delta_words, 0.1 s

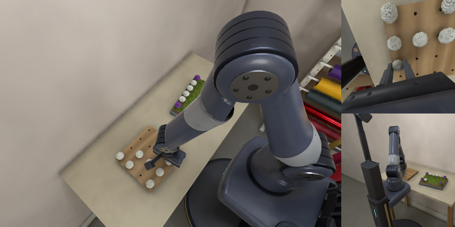R -9 712 209, 0 100 0, -85 0 52, 28. Base. Camera 770, -1 86 52, 100 1 0

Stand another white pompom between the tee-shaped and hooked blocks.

R left 1 up 7 away 1 tipaway 0 close 9 B500500500
